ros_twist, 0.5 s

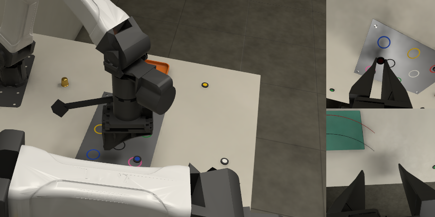R 399 -295 128, -4 6 -100, 2 100 6, 75. L 308 68 41, 4 -4 -100, -2 100 -4, 17. Camera 359 -603 804, 6 71 -70, 100 -1 8

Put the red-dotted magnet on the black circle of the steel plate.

right_twist: {linear: {x: 0.000, y: 0.000, z: 0.000}, angular: {x: 0.00, y: 0.00, z: 0.00}}
right_gripper: {position: 0.075}
left_twist: {linear: {x: 0.050, y: 0.055, z: -0.024}, angular: {x: 0.06, y: 0.06, z: -0.02}}
left_gripper: {position: 0.014}
